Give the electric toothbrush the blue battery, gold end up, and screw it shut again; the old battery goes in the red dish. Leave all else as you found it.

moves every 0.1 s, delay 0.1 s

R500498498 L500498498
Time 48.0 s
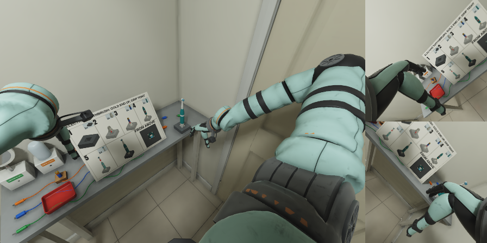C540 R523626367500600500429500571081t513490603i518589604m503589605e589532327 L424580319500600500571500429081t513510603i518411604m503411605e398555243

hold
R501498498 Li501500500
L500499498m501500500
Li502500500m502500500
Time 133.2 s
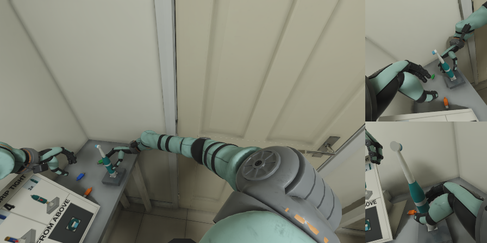C540 R424643345454544423414500552035t513516604i518563605m504563605e523601331 L408611322517599501511499401033t513483604i521438606m505438606e394579225

Ri500499500m500499500
R500498499t500506500i500493500m500494500
R499498500t500511500i500489500m500489500
R499498500t500504500i500497500m500498500e496503497
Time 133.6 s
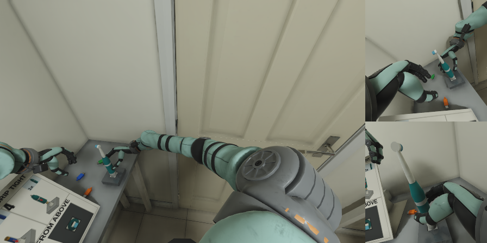C540 R423642345454544423414500551029t513518604i518559606m504560606e522600331 L407611322517599501511499401033t513483604i521438606m505438606e393579226

Rt501512497i499493497m500496498e497504496
R501498499500501500500t502522493i499488495m500494497
Rt502525491i499484494m500491496
R502498498500507500500
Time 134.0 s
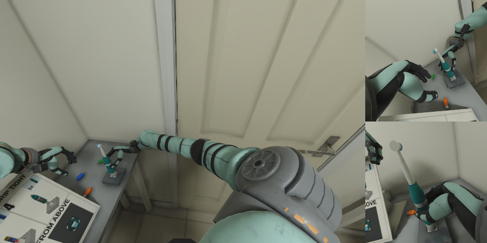C540 R423642346453544423415500552021t513523604i517556605m504557605e523602330 L407611322517599501511499401033t513483604i521438606m505438606e393579226

R502498498500515500500i500483495m500490497
R503498497500521500500
R503498497500524500500t502523491
R501496494500525501500
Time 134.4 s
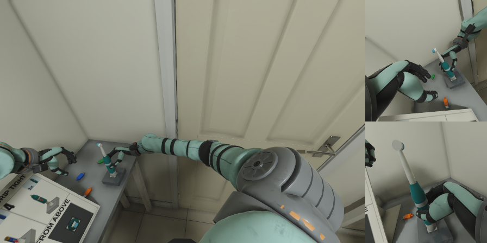C540 R423642346437544437430501571020t513523604i519555605m503557605e535602332 L407611322517599501511499401033t513483604i521438606m505438606e393579226

R500496493500526502500e494452533
R503498497500529501500e484460523
R504501499500532499500
R502501496500534499500
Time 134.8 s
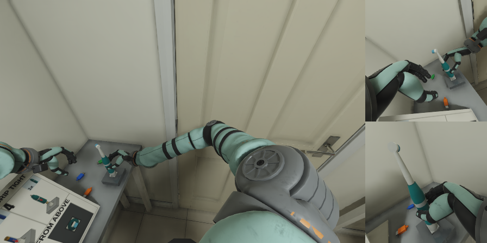C540 R423642345416543468464500593020t513523604i519555605m503557605e531588342 L407611322517599501511499401033t513483604i521438606m505438606e393579226

R501500494500535499500
R500499494500535499500
R499499494500536499500
R498500494500536499500
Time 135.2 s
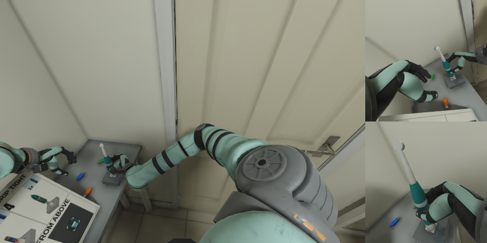C540 R424642345411543513515500599020t513523604i519555605m503557605e520595335 L407611322517599501511499401033t513483604i521438606m505438606e393579226

R497500494500536499500
R496499494500536499500e449506465
R497499494500533499500e451500465
R498499495500527499500e459497467
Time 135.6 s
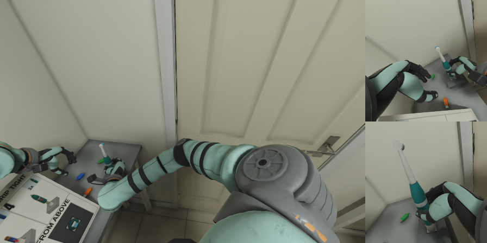C540 R424642345430544556562500578020t513523604i519555605m503556605e501598322 L407611322517599501511499401033t513483604i521438606m505438606e393579226

R499499496500519499500e472498475
Re486499487
R502499499499502500500
R502498500
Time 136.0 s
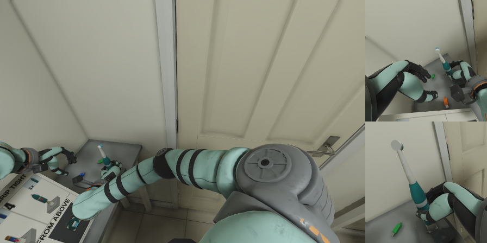C540 R424642345444544570578500562020t513523604i519555605m503557605e494597316 L408611322517599501511499401033t513483604i521438606m505438606e394579226

hold
Rt502519494i498488495m501493497
Rt500506499i499496499m500498499
Rt500499500i500501500m500501500
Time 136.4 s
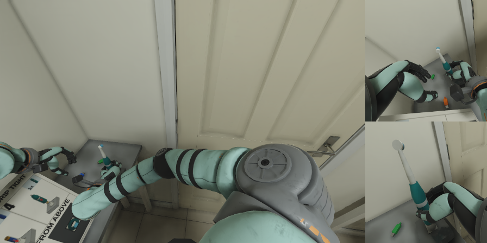C540 R423642344444544570578500562021t513523604i518555605m503557605e494597316 L407611322517599501511499401033t513483604i521438606m505438606e393579226

Rt500499500i501501500
R502498500500497500500t500499500i501502500m500502500
R502498501500489499500t500498500i501502500m500502500
R503498502499479499500t500495500i500506500m500505500
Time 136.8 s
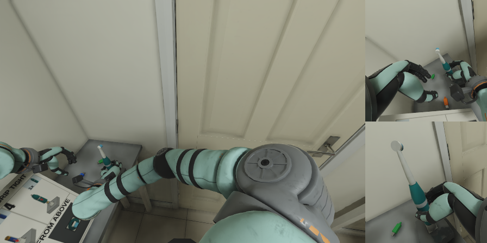C540 R424642345441545568576500565025t513520604i519558605m503559605e497597319 L408611322517599501511499401033t513483604i521438606m505438606e394579226

R504498504498469499500i499505500m500504500e543502533
R505498505499463498500t500497500i499503500e551497536
R504498504499459498500e553491534
R503498504499458499500e549485530
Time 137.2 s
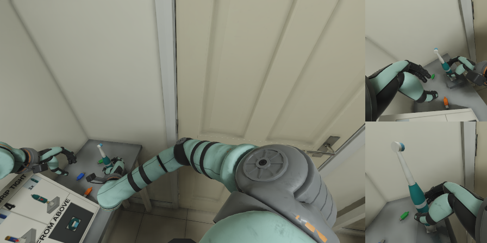C540 R424642345419548533537499593034t512516604i518563605m503563605e517596333 L407611322517599501511499401033t513483604i521438606m505438606e393579226

R502498504500458500500e542481525
R501499504500458500500
R500498504499458501500
R499497503499458502500
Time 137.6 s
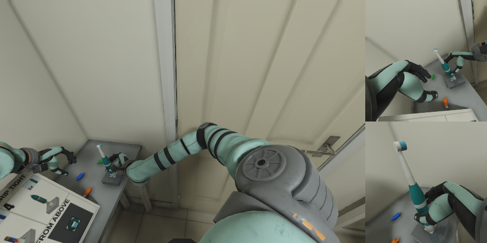C540 R423642345415548480477499597034t512516604i518562605m503563605e531589341 L407611322517599501511499401033t513483604i521438606m505438606e393579226

R498498503499461501500
R500501505499464500500
R503502505498468500500
R502501502497473501500
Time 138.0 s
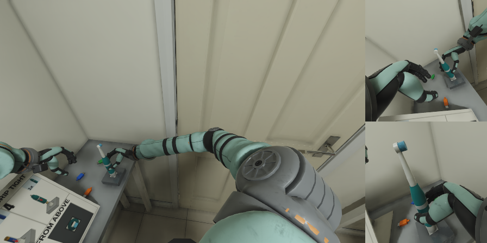C540 R423642346439547436428500569034t512516604i518562605m503563605e530600333 L407611322517599501511499401033t513483604i521438606m505438606e393579226

R499498499498481502500
hold
R501498498501498500500e494501497
Re497502497
